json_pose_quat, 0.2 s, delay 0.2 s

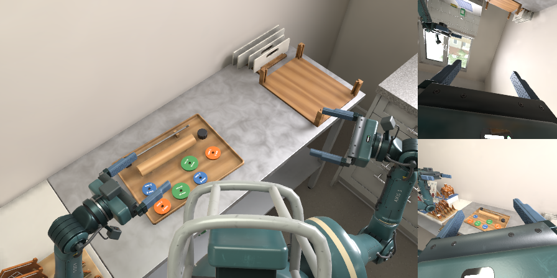R 321 -359 423, 70 71 -7, 70 -68 21, 110. L 365 74 439, 41 -91 -7, 91 42 -8, 110. Base. Camera -80 85 1148, 55 -20 -81, -37 -93 -2
{"right": {"position": [0.321, -0.359, 0.423], "rotation": [0.195, -0.643, -0.349, -0.653], "gripper": 0.110}, "left": {"position": [0.365, 0.074, 0.439], "rotation": [0.559, 0.372, 0.630, -0.391], "gripper": 0.110}, "base": [0.000, 0.000, 0.000]}

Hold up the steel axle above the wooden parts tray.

{"base": [0.037, -0.068, -0.063]}
